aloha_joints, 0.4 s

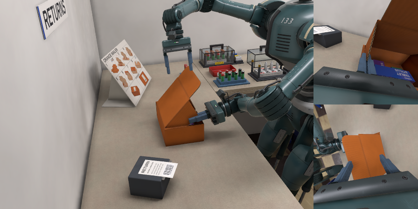R joints 110 18 -106 77 123 -73 -36, 514 -15 284, -4 29 -96, 100 -3 -5, 80. L joints 65 28 -115 112 -23 -91 115, 493 87 106, 98 1 -21, 2 -100 3, 2. Torso joints 447. Base. Camera 699 1131 681, -6 -90 -43, -99 11 -8
[1.137, 0.488, -2.000, 1.947, -0.396, -1.594, 2.008, 0.02, 1.920, 0.321, -1.852, 1.336, 2.144, -1.282, -0.622, 0.73, 0.447, 0.000, 0.000, 0.000]

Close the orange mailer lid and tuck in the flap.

[1.138, 0.491, -1.997, 1.949, -0.387, -1.589, 2.011, 0.00, 1.896, 0.226, -1.848, 1.259, 2.151, -1.287, -0.629, 0.73, 0.446, 0.000, 0.000, 0.000]
